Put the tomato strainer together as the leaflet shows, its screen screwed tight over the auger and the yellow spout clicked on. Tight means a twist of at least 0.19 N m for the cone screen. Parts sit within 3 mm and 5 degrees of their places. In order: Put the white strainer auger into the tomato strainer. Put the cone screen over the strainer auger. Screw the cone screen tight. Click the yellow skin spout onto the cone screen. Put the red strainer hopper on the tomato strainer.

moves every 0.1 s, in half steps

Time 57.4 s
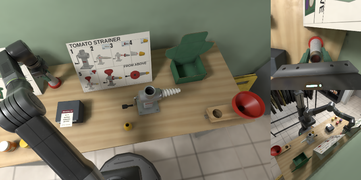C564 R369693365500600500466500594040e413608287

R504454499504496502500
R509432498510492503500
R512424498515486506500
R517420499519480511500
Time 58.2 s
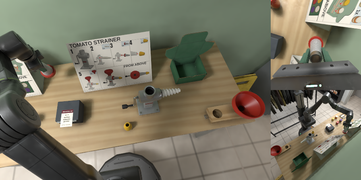C564 R377664364483595524445470578040e427584272

R549450484521476517500
R553456480521476517500
R558460477521476519500
R562468471519476521500
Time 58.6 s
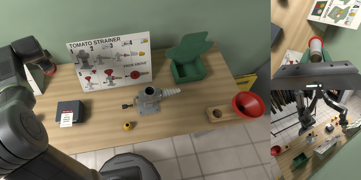C564 R388655359464587534438450561040e441571261

R565474469518476519500
R567478465516476520500
R568480461516476523500
R572484458516474523500
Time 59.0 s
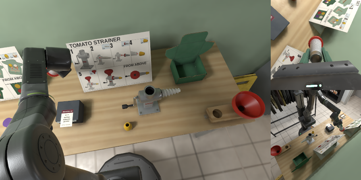C564 R403651351444574537438433541040e455564250

R573488457515474522500
R569488458511478520500
R563488460509480518500
R551490467507486515500
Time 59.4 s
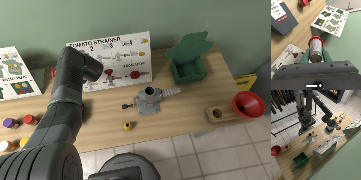C564 R418648343428562533444421526040e465561245

R538492474505490509500
R522496483
R511498491
R505498496498500501500
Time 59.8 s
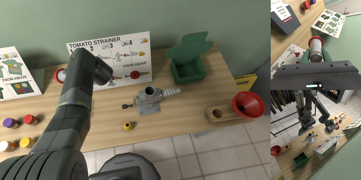C564 R422648340426559531445420523040e468561243

hold
hold
R499498498501498502500
hold
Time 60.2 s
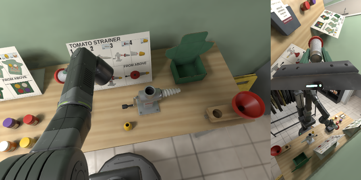C564 R422648340425559531446419523040e468561243

hold
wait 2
R499500498
R498500497
hold
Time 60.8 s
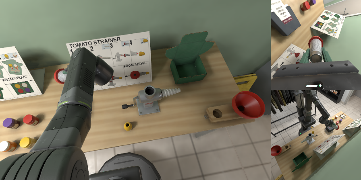C564 R422648340425559531446419523040e468561244

hold
hold
B500498500
B500492500
B500483500
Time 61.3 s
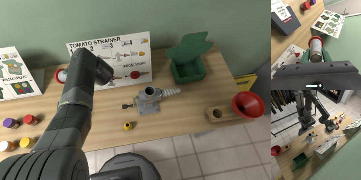C564 R423648340425559531446419523040e469561244

B500474500
B500466500
B500458501
B499451501
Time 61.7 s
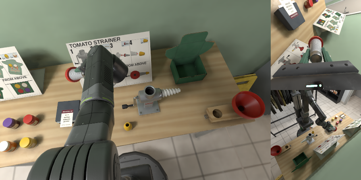C564 R437648342425559531446419522040e484561246

B499445500
B500441500
B500437500
B499434501
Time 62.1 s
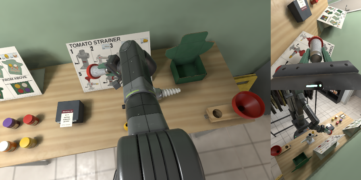C564 R463648347425559530446419522040e509561250

B499432501
B500431500
B500432500
B500434501
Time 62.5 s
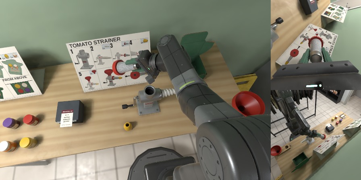C564 R493648351425559530446419522040e539561255

B500437501
B499441500
R499498498 B499446500
B500453500
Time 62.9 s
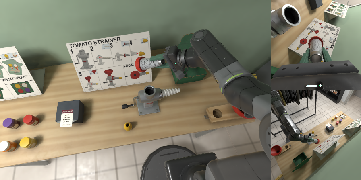C564 R519648355425559530446419522040e565561259

B500460500
B500467501
B500475501
B500484500
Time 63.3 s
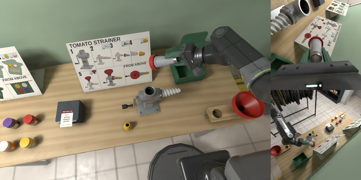C564 R534648358425559530446419522040e580561262

B500493500
hold
hold
hold
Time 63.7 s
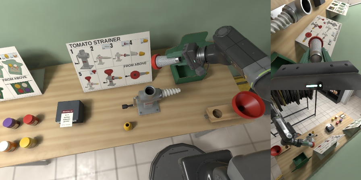C564 R535648358425559530446419522040e582561262

hold
R522508495501496504500
R548518493503492508500
R569526491504486512500
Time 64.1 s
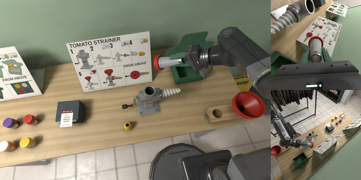C564 R540650358422556529447417520040e583561264

R580532488504482515500
R586536485504478517500
R590540482505476519500
R592542478505476522500
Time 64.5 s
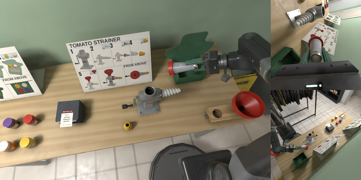C564 R559658355412545517456411509040e593566278

R586542473504476525500
R576544467503476526500
R567544462501476527500
R547542460500476528500
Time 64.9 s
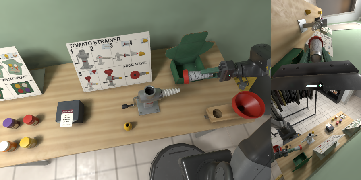C564 R576668348404526501474404500040e607578294

R525538457498478530500
R499530457498482527500
R479522461499484524500
R471514470497488518500
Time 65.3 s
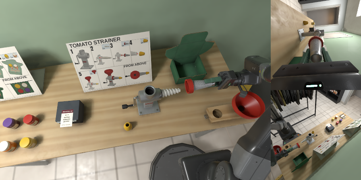C564 R578675339401506487494400499040e613589306

R471508480497492512500
R480502488
R488500494
hold
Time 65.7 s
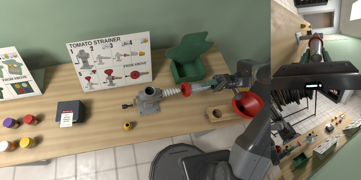C564 R574676337401500484500400500040e612591309

hold
hold
R486498496500500503500
R472498494
R457498491
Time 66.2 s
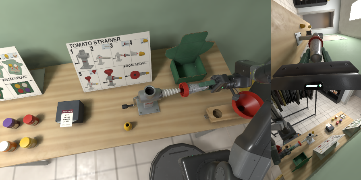C564 R570676336401499483501400500040e610591309

R446498490500498500500
R439498487
R437498489
R439498487
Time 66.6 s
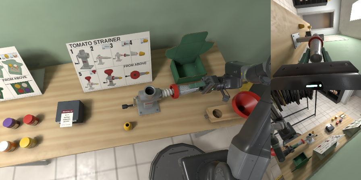C564 R558676334402499482501400500040e603589310

R442498488
R447498488
R457498491
R469498494
